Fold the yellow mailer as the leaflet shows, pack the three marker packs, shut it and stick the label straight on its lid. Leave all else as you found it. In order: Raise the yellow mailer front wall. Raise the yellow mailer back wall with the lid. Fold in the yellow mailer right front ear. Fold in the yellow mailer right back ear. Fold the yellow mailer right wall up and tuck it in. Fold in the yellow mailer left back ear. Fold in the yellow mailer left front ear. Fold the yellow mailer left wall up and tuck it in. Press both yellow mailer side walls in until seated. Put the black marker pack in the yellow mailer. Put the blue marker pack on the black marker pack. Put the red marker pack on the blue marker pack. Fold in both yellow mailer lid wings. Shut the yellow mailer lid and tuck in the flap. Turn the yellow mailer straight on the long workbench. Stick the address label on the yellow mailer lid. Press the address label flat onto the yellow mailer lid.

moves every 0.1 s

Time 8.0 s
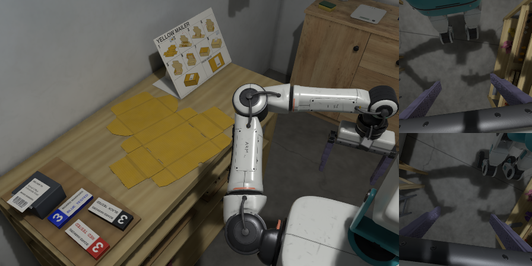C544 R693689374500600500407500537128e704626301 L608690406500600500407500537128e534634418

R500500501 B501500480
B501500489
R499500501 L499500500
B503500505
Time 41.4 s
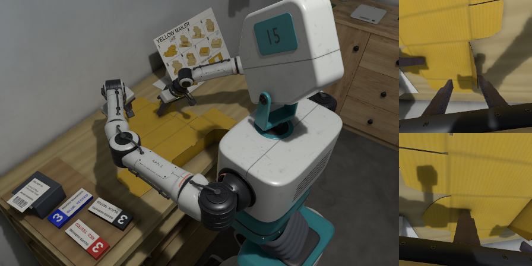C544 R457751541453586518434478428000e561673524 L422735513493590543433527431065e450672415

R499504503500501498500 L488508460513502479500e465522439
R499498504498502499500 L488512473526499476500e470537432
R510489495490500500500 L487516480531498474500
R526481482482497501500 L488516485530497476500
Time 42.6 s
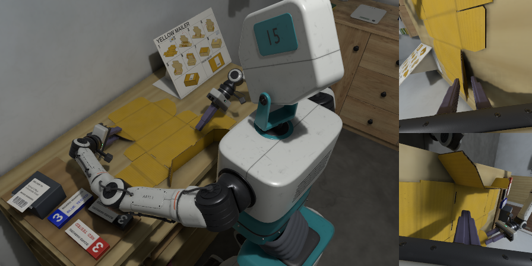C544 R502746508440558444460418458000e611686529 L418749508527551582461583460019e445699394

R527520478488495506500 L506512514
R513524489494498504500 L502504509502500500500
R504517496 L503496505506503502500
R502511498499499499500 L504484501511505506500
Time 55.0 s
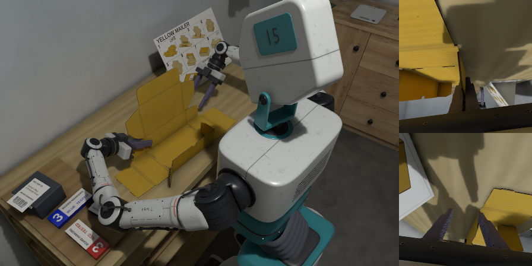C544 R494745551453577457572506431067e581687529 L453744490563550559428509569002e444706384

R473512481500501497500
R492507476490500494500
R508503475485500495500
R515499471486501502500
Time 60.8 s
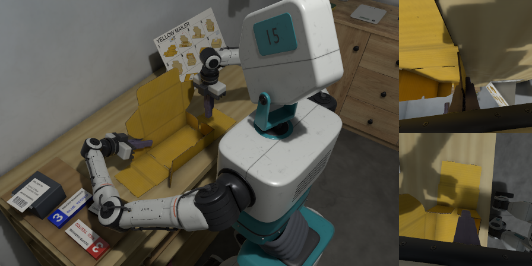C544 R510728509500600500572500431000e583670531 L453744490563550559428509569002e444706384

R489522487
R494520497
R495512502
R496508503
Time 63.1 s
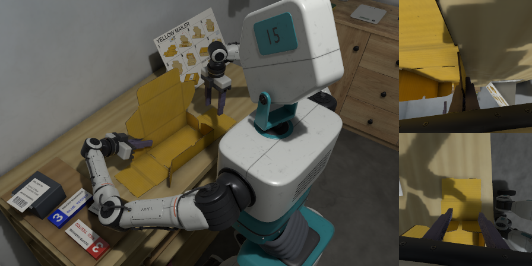C544 R518729523499600499557499418066e592671532 L453744490563550559429509569002e444705384

R510515519499534501500e517502500
R509516518498538501500
R509517517498538501500
R508517516498538501500
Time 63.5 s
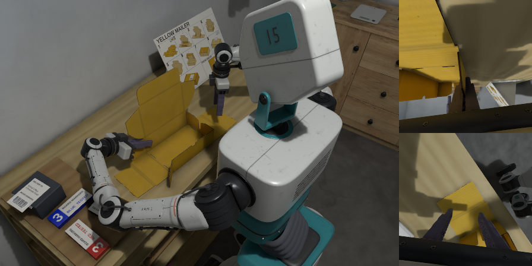C544 R522735531496600497505498400066e599673532 L453744490563550559429509569002e444705384

R508517517499538502500
R508517517499538502500
R509517517498538501500
R508515516498536501500e512503498
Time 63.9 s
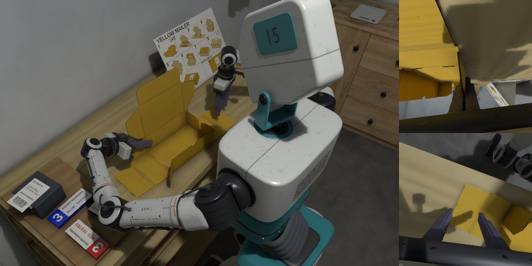C544 R526743538493600498449495414066e605677531 L453744490563550559429509569002e444705384

R504510510499522501500e508499499
hold
R500500501500501500500
R500500500
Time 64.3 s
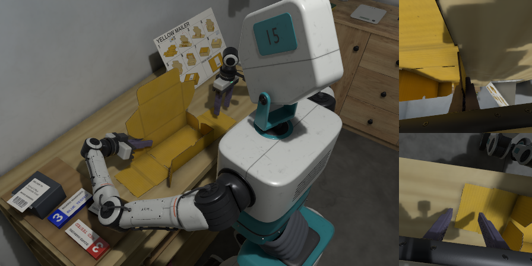C544 R527744540492600498438494422066e607676531 L453744490563550559429509569002e444706384

hold
R499503499499499499500
R500513498496498495500
R500523497494496492500
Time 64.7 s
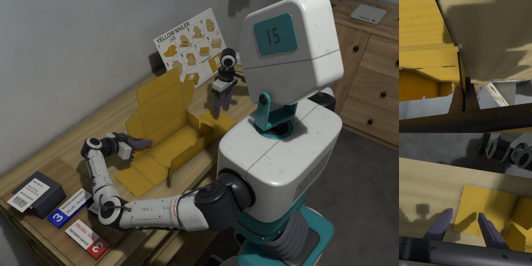C544 R527748539497600494440494420066e604677531 L453744490563550559428508569002e444706384

R498522497496497494500
R497515496
R495508494 L500506500
R492503493 L501507501
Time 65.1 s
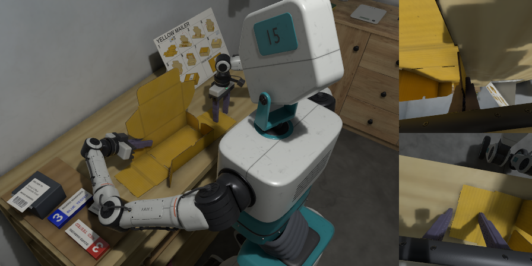C544 R526753538501600493440495420067e599680531 L453744490563550559428508569002e444705384

R492502492502499504500 L502508502
R494501494505500508500
R494498495506500512500 L503509503
R493496496507502513500
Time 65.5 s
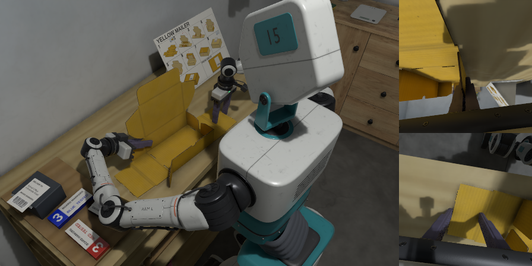C544 R525753537490599502440496420068e605680531 L453744490564550559429509570002e444705384

R491497498505512509500
R490497499501520505500
R491495499500514503500
R493492497
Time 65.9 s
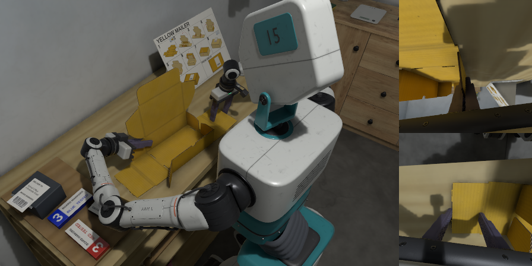C544 R524751537486599510425496434068e608680530 L453744491564550559429509570002e444705384

R492488494499498503500
R492485493499497503500
R490481491500497503500 L503508502
R487479488501497504500e498492501 L502508502
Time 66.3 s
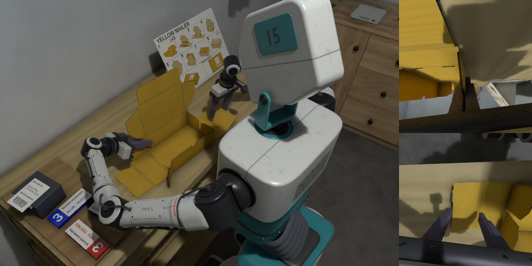C544 R522744536484598511427496432068e608678530 L453744490563550559429509569002e444705384

R484478485502497505500e496492501 L502507501
R482480483502497505500e495492502 L501507501
R480485480502497505500e490496502 L501506500
R481488480502498505500 L500506500
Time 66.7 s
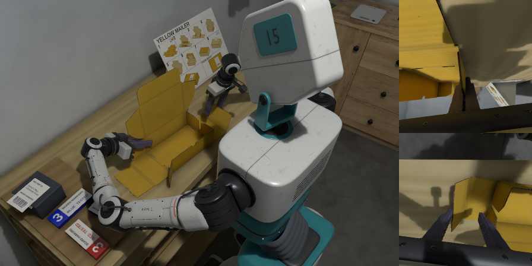C544 R515736528478596515430495429067e604675531 L453744490563550559429508570002e444706384

R487493487
hold
hold
hold
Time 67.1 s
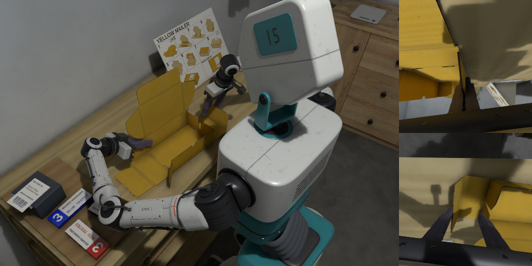C544 R513734526476596515430494429067e602675532 L453744490563550559429509570002e444705384

R506500508
R513499518499500501460
R517501530495500506460
R518504540490500511460
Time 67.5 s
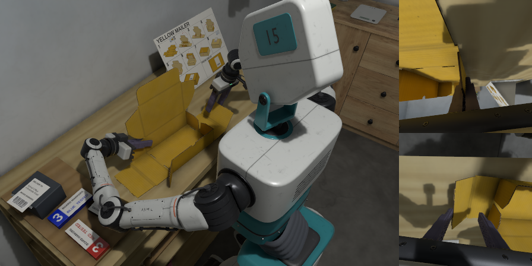C544 R519735536471595510431486429063e611675530 L453744490564549559428509569002e444706384

R519505545488501513500
R518505544489501514460
R516510539489501515469
R512517531489501515500
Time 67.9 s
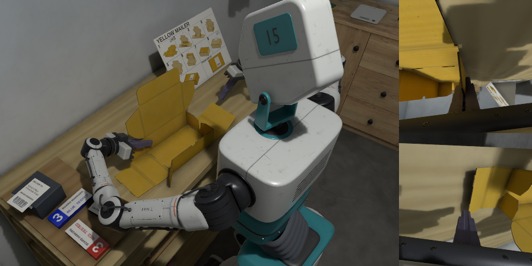C544 R527738553451587494436459435000e626677525 L453744490563550559428509569002e444706384

R504530515491502515500
R494538499493503514500
R482529482497503510500
R472511472502504507512
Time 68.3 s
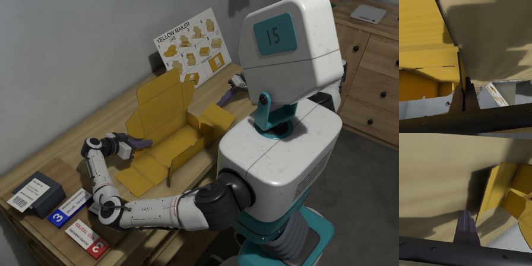C544 R522751551436576489443443442000e629681523 L453744490563550559428509569002e444706384

R475488473504505505500
R483471481505505505528
R486467485505505505500
R485471485505505505540
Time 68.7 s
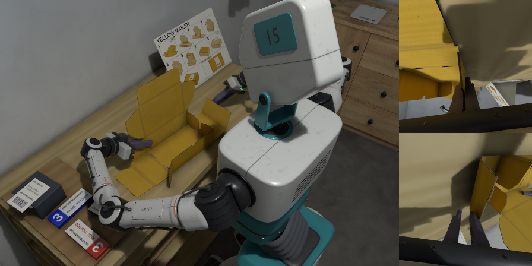C544 R514739543430571501442443442031e633679522 L453744490564550559429509570002e444706384

R484475484508505504524e502492500 L500506500
R484478483510505503518
R482481481512505502500
R481486479513505500500
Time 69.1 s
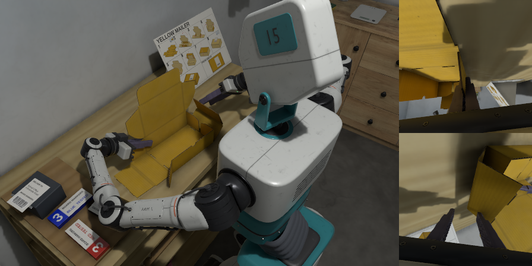C544 R507730535428567518439451438058e632677522 L453744490564550559429509570002e444706384

R480491479513505499500
R479495480513504499489
R479498480512503498500
R479501479511503498493
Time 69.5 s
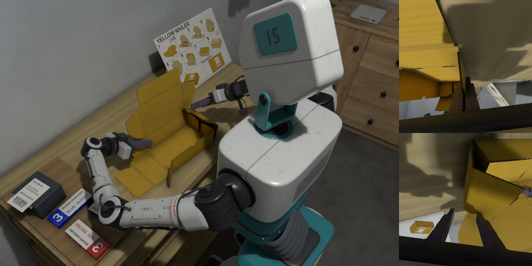C544 R498727525430563535435464433047e618683527 L453744490564550559429508570002e444705384

R479503479511503498500
R480505480510502499500
R487510487506500498500 L500506500501500501500
R494516494504500497490e484506500 L501506501503500503500
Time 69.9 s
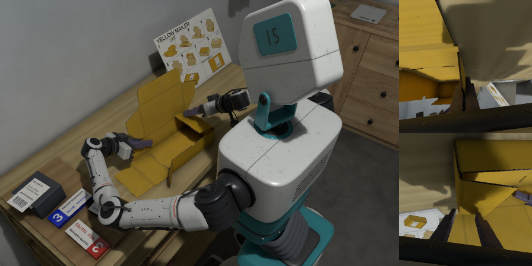C544 R492730519433559544432474431051e601691529 L453744490563550559429507570002e444706384

R499519499504500496500 L501506500504500503500
R500519501504500494480 L501506501503500503500
R501519504504500494500 L501506501502500502500
R501517504505500494471
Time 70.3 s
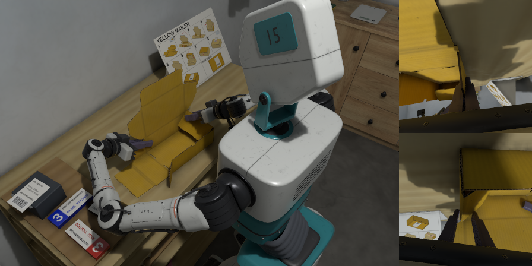C544 R493736520438560550429485431026e597693529 L453744490561550561428502570002e444706381

R500518501505498494500
R499518499504498494490
R500518501503499494487
R500521502502499494500
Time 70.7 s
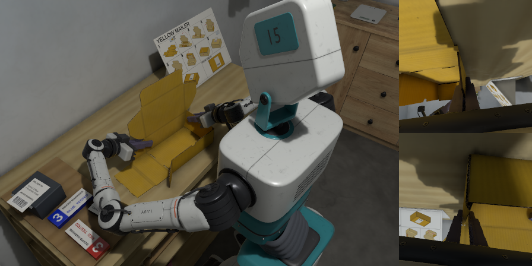C544 R493739521442559556429496430015e593695528 L453744490561550561428502570002e444706382

R500525503501499494500
R500526504
R500523504498499497500
R500519503499500498497
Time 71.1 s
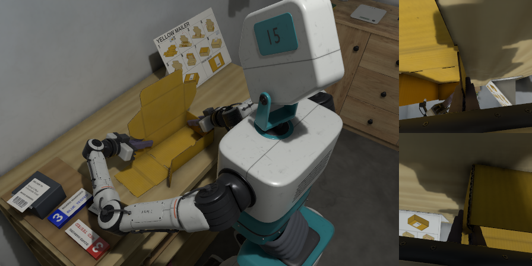C544 R493746522443560555430500428012e593697527 L453744490561550561428502570002e444706381

R500516502
R500515501
R500516501
R501517501e499502500
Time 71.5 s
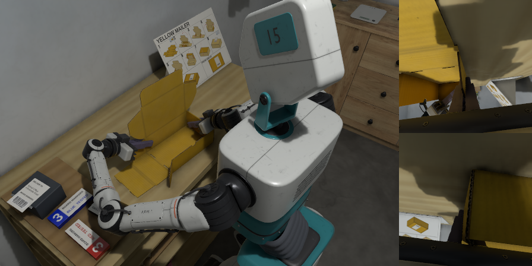C544 R493748522443561556430500429011e593698527 L453744490561550561428502570002e444706382

R500518501499500499500
R500518501
R499516502
R499515502502500502511
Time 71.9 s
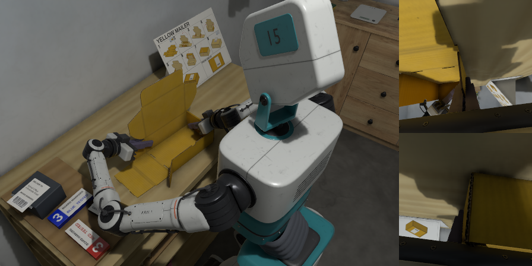C544 R493750521445564554430500429011e592697527 L453744490561550562428501570002e444707381

R498514503503499502500
R498515502504499501500
R498515502505498501500
R498516503506498501500
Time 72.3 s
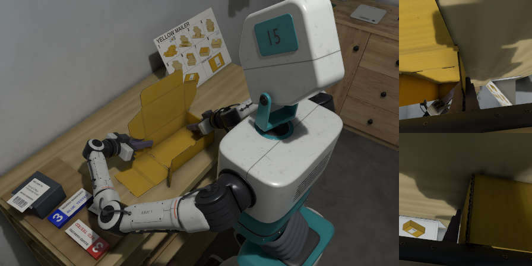C544 R493750521445565552432502426022e592697527 L453744490561550562428501570002e444707381

R499516504506499501500
R499515504
hold
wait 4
L501503501500500500537
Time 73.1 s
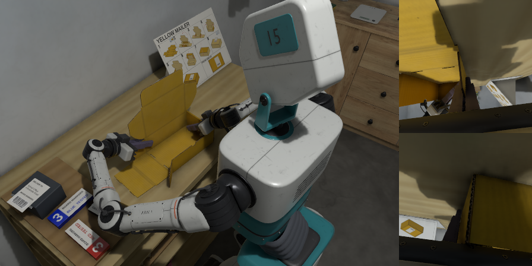C544 R493751521445565552433503425022e592696528 L453744490561550562428501570002e444707381

L500501501500500501540
R500512506504502504500 L497499497500500501540
R500509507504503504478 L490497491498500502540
R500505508504503505500 L470496477495500505540e490483489
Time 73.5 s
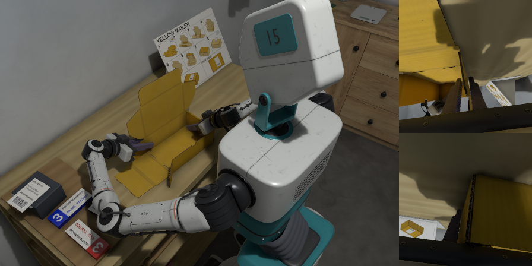C544 R493750521445566552433502426022e592696528 L452743488560551561428501569030e443706379

R499502507503503505500 L454498466492501509536
R499500506503503505500 L448500464490501511500
R499498505 L452502473490500512500
L462507498491500514500
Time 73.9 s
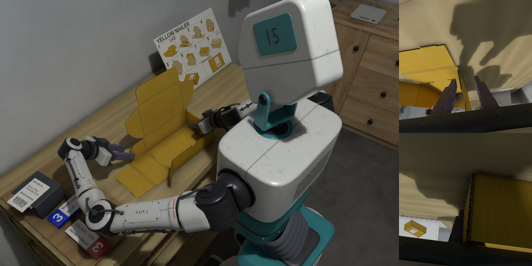C544 R493750522445564553431500428009e592697527 L431743474551567554428499570057e439697376

L475512523492500515500
R500502502502501502500 L497513533494500511500
R500504502 L515510529e505498520
L523505514499499497500e502502504
